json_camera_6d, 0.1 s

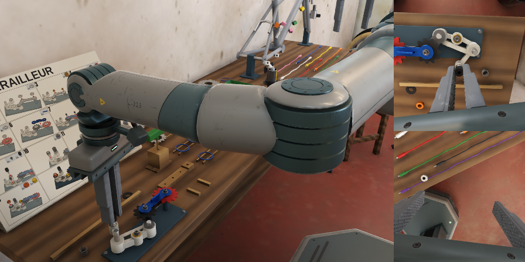R 606 -410 1466, 0 89 46, 93 -17 33, 128. L -166 160 725, 0 89 46, -40 42 -82, 14. Base. Camera 1323, 0 -89 -46
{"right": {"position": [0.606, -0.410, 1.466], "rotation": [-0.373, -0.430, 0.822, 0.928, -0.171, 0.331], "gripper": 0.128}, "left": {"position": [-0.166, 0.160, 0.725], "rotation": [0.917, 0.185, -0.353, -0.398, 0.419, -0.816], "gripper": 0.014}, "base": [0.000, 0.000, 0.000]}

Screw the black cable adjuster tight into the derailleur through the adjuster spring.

{"right": {"position": [0.606, -0.410, 1.466], "rotation": [-0.373, -0.430, 0.822, 0.928, -0.171, 0.331], "gripper": 0.128}, "left": {"position": [-0.166, 0.160, 0.725], "rotation": [0.917, 0.184, -0.353, -0.398, 0.420, -0.816], "gripper": 0.029}, "base": [0.000, 0.000, 0.000]}
